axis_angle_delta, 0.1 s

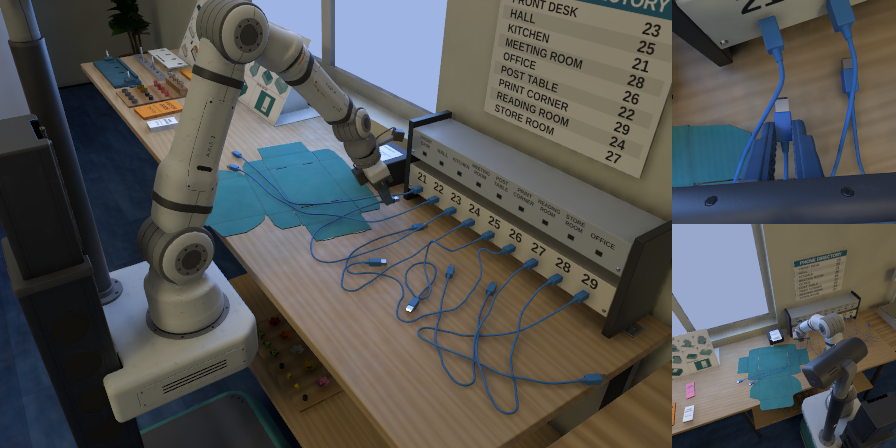R 590 47 58, 41 -10 -91, -23 -97 0, 14. Base. Camera -147 -878 745, 45 71 -55, 84 -54 0

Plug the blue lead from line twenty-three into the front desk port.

position: -0.2 -0.1 4.5; rotation: -0.03 0.08 1.00 6.0; gripper: 0.0
base: 0.0 0.0 0.0
